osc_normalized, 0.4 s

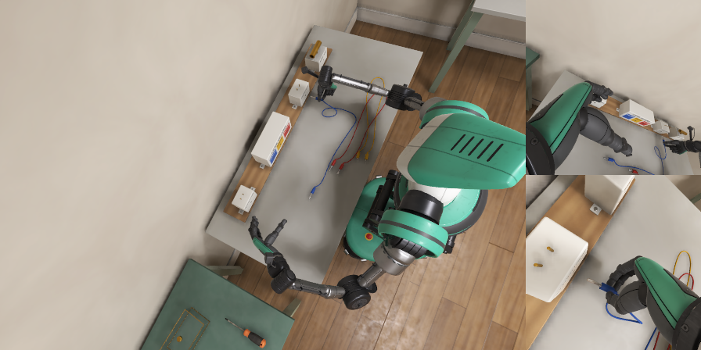R 582 -309 63, 9 44 -89, -3 -89 -45, 7, tips 15 38 122, 23 62 124, 6 60 123, -10 43 56, -22 42 51. L 478 362 359, 21 -91 -36, -92 -31 26, 96, tips 15 12 123, 21 -106 124, 4 -106 125, -13 -107 122, -28 -104 102. Base. Camera 239 411 1402, 30 -17 -94, -87 -44 -20

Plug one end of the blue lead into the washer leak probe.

[0.124, 0.008, -0.025, -0.027, 0.071, -0.037, 1.00, 0.000, 0.000, 0.000, 0.000, 0.000, 0.000, 0.000, 0.000, 0.000, 0.000, 0.000, 0.000, 0.000, 0.000, 0.000, 0.000, 0.000, 0.000, 0.000, 0.000, 0.000, -1.00, 0.000, 0.000, 0.000, 0.000, 0.000, 0.000, 0.000, 0.000, 0.000, 0.000, 0.000, 0.000, 0.000, 0.000, 0.000, 0.000, 0.000, 0.000]
